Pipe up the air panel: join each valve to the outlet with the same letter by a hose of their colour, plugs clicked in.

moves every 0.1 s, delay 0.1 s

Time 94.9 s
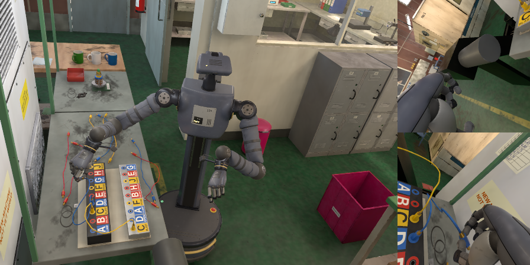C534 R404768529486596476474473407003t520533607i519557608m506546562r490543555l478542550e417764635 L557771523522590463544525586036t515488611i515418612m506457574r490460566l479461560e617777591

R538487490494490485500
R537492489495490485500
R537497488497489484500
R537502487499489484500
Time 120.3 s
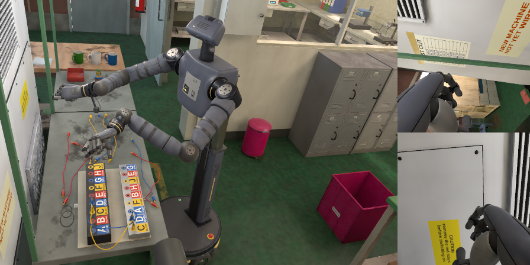C534 R359716607433561543430468436022t517521606i517573608m506543574r490540566l479539560e417711680 L433716503517563424584532545023t517479607i517427607m506457574r490460566l479461560e521717536

R499500503 L498499503
R499500503
hold
hold
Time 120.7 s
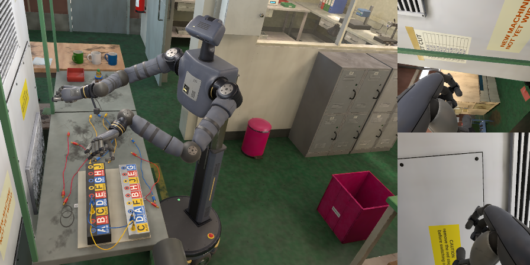C534 R358716607433561542431468435022t517521606i517573608m506543574r490540566l479539560e417711681 L433716503517563424583532545023t517479607i517427607m506457574r490460566l479461560e520717536

hold
R513511503501499499500 L519505503507503502500
R525523507502498497500 L537511507514507503500
R534530510503498497500 L548516507516508502500
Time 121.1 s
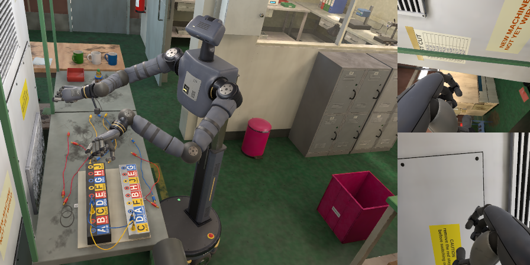C534 R360718608433561542431469435022t517521606i517573608m506543574r490540566l479539560e418712682 L435717504515567427584531545023t517479607i517427607m506457574r490460566l479461560e523718535

R539533511504498497500 L550521507515507502500
R540536511504497496500 L547529506513506500500
R539537511504497495500e511514516 L543535506510505498500e553510495
R538538512504498495500e511513514 L539538507507503497500e550507498
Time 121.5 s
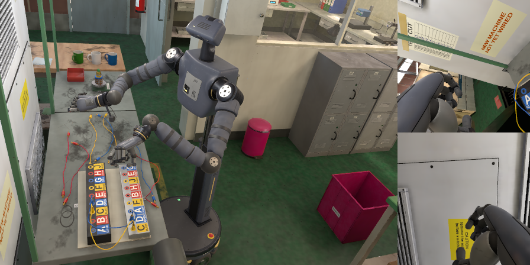C534 R376733613434562542432476430022t517521606i517573608m506543574r490540566l479539560e423719689 L455727508505581442588525541023t517479607i517427607m506457574r490460566l479461560e546726532

R538537512504498496500e513514512 L537539509504502496500e546506501
R539536511504497496500e514514511 L537539512500502495500
R539536511504497496500e515514510 L537538516497501493500
R539537511504498496500e515514509 L536536520494501492500
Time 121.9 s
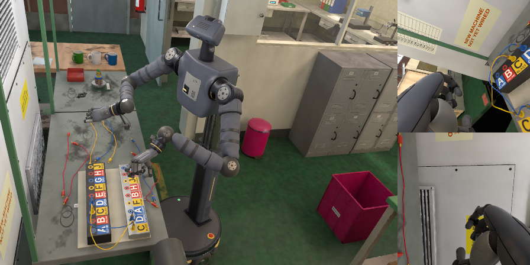C534 R393749619436563544434484426022t517521606i517573608m506543574r490540566l479539560e428725695 L472744513507584447591517539023t517479607i517427607m506457574r490460566l479461560e567729533

R539537511504498496500 L535535524492501491500
R539537511504497496500 L534533528490501490500
R539537511504497496500 L532530531489501489500
R539537511504497496500 L529529532489501489500
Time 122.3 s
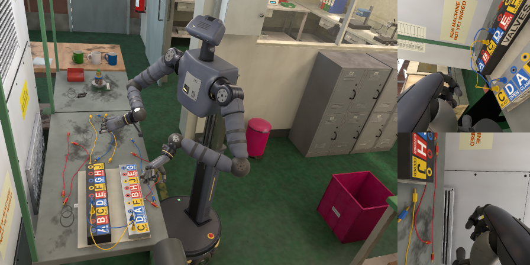C534 R410765625437564545437493423022t517521606i517573608m506543574r490540566l479539560e435732700 L488760524517576437593509536023t517479607i517427607m506457574r490460566l479461560e579731539

R539537511504497496500 L524527528490501490500
R539537511504497496500e517512503 L514517516494501494500
R539537511504497496500e516512501 L504506505
R538536510504498496500
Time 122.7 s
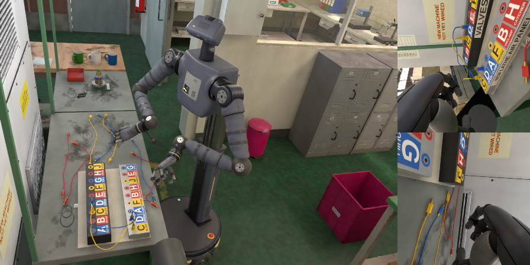C534 R427782631439564546441501420022t517521606i517573608m506543574r490540566l479539560e443738702 L497770536525564428594501533023t517479607i517427607m506457574r490460566l479461560e582736546

R537535510504498496500
R532530509504498497500
R524522507503498498500
R513511504
